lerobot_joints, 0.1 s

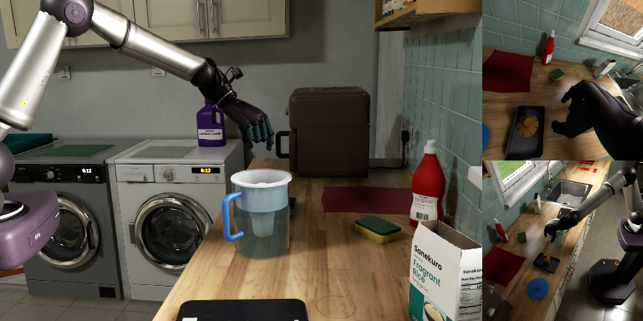R joints -15 34 20 81 123 -53 -71, 648 211 213, 21 19 -96, 72 -70 2, 28, tips 15 17 124, 15 76 126, 6 43 74, -10 40 66, -21 39 60. Torso joints 747. Base. Camera 488 -849 438, 10 97 -24, 99 -11 -4
{"j1.pos": -14.6, "j2.pos": 34.1, "j3.pos": 19.9, "j4.pos": 80.8, "j5.pos": 123.0, "j6.pos": -53.3, "j7.pos": -71.1, "grip.pos": 29, "thumb_x.pos": 15.1, "thumb_y.pos": 17.0, "thumb_z.pos": 124.4, "index_x.pos": 14.7, "index_y.pos": 76.4, "index_z.pos": 125.5, "middle_x.pos": 6.1, "middle_y.pos": 43.0, "middle_z.pos": 73.8, "ring_x.pos": -9.9, "ring_y.pos": 40.0, "ring_z.pos": 65.9, "little_x.pos": -21.1, "little_y.pos": 39.4, "little_z.pos": 59.7, "t1.pos": 747.5, "forward.pos": 0.0, "left.pos": 0.0, "turn_left.pos": 0.0}

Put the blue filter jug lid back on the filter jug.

{"j1.pos": -22.3, "j2.pos": 40.1, "j3.pos": 18.5, "j4.pos": 75.7, "j5.pos": 118.7, "j6.pos": -53.0, "j7.pos": -60.4, "grip.pos": 29, "thumb_x.pos": 14.7, "thumb_y.pos": 16.6, "thumb_z.pos": 124.3, "index_x.pos": 14.7, "index_y.pos": 76.0, "index_z.pos": 125.5, "middle_x.pos": 6.1, "middle_y.pos": 43.1, "middle_z.pos": 74.0, "ring_x.pos": -10.0, "ring_y.pos": 40.0, "ring_z.pos": 65.5, "little_x.pos": -20.8, "little_y.pos": 39.4, "little_z.pos": 59.8, "t1.pos": 747.6, "forward.pos": 0.0, "left.pos": 0.0, "turn_left.pos": 0.0}
